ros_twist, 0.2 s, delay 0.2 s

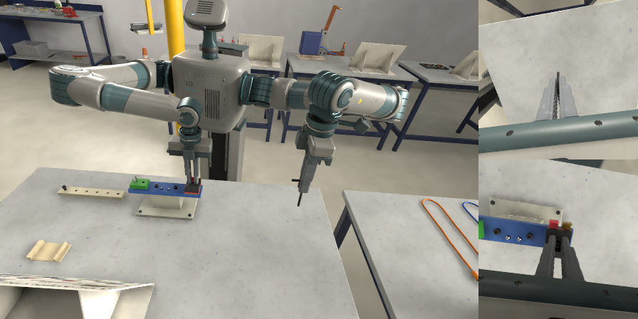R 434 95 132, 0 0 -100, -26 97 0, 12. L 498 450 279, 0 0 -100, 97 25 0, 5. Base. Camera 1036 412 724, -78 -20 -59, -30 95 6

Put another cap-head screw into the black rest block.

right_twist: {linear: {x: 0.000, y: 0.003, z: 0.002}, angular: {x: 0.00, y: 0.00, z: 0.00}}
right_gripper: {position: 0.026}
left_twist: {linear: {x: 0.000, y: 0.000, z: 0.000}, angular: {x: 0.00, y: 0.00, z: 0.00}}
left_gripper: {position: 0.000}
cmd_vel: {linear: {x: 0.000, y: 0.000}, angular: {z: 0.00}}
